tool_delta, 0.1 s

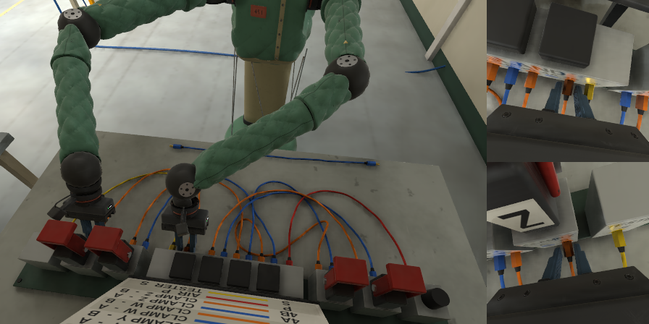R -404 709 260, -6 87 -49, -99 0 12, 24. L -148 708 226, -6 87 -50, -99 1 13, 24. Base. Camera 764, 1 81 59, 100 -1 0

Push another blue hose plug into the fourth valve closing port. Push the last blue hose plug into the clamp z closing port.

R499499483499500502500 L498493483501500498500 B500500500
